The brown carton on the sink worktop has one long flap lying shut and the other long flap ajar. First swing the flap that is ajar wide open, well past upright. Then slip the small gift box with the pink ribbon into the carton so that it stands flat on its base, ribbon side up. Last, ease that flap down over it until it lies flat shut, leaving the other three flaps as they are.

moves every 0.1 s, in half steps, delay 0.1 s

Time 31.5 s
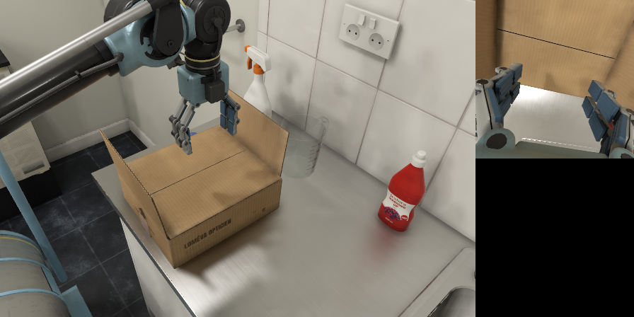C541 R484617407500600500580500560099

hold
hold
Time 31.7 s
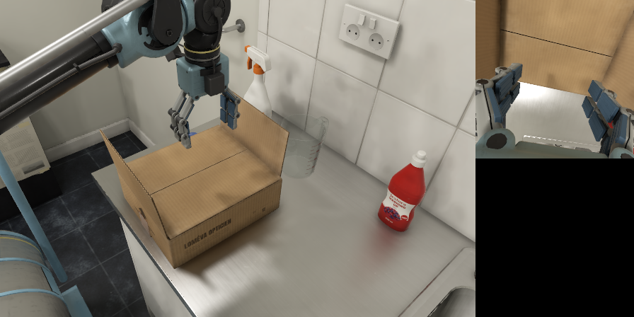C541 R484616407500600500580500560099

hold
hold
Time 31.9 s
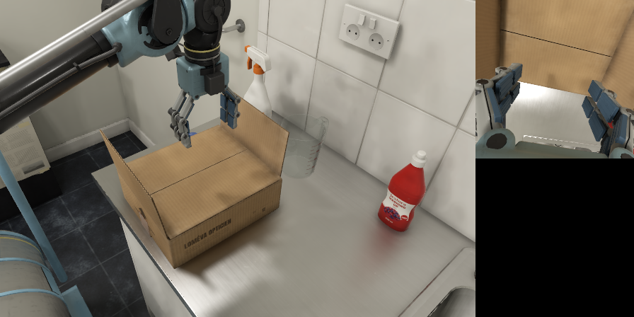C541 R484616407500600500580500560099

hold
hold
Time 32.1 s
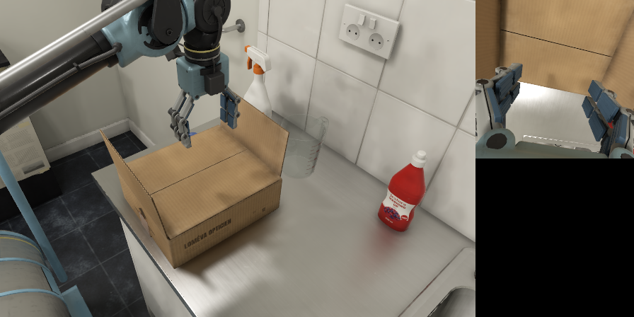C541 R484616407500600500580500560099

hold
hold
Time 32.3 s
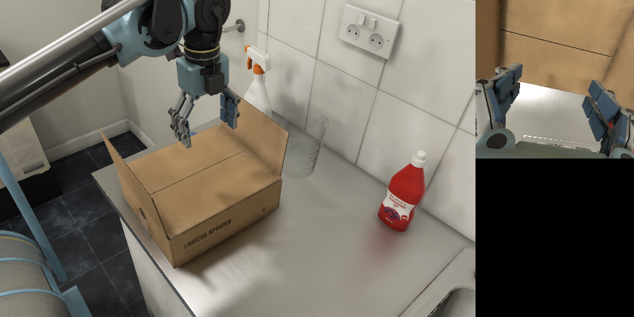C541 R484616407500600500580500560099

hold
hold
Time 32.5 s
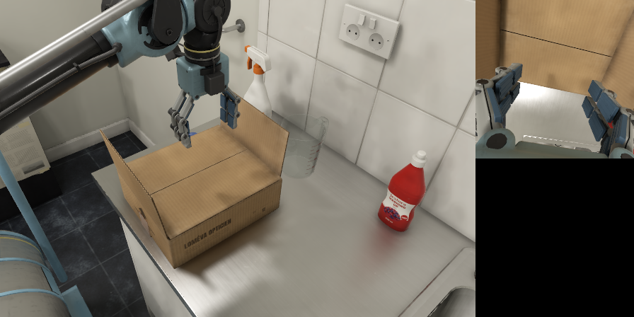C541 R484616407500600500580500560099

done
